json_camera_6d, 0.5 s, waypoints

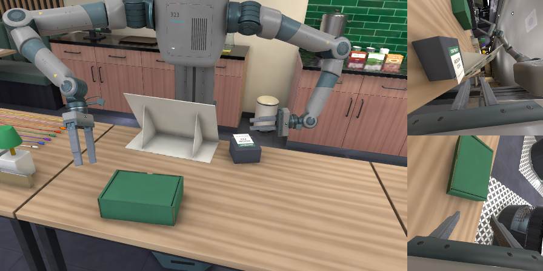R -405 88 974, 18 98 -4, -7 -3 -100, 90. L 231 -53 1337, -100 6 6, -9 -87 -48, 30. Base. Camera 724, 4 -87 -48
{"right": {"position": [-0.405, 0.088, 0.974], "rotation": [0.982, -0.180, -0.060, -0.065, -0.026, -0.998], "gripper": 0.090}, "left": {"position": [0.231, -0.053, 1.337], "rotation": [-0.024, 0.483, -0.875, -0.087, -0.873, -0.479], "gripper": 0.030}, "base": [0.000, 0.000, 0.000]}

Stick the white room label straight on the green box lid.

{"right": {"position": [-0.405, 0.088, 0.974], "rotation": [0.982, -0.182, -0.060, -0.066, -0.026, -0.997], "gripper": 0.090}, "left": {"position": [0.222, -0.011, 1.359], "rotation": [-0.025, 0.480, -0.877, -0.096, -0.874, -0.476], "gripper": 0.030}, "base": [0.000, 0.000, 0.000]}
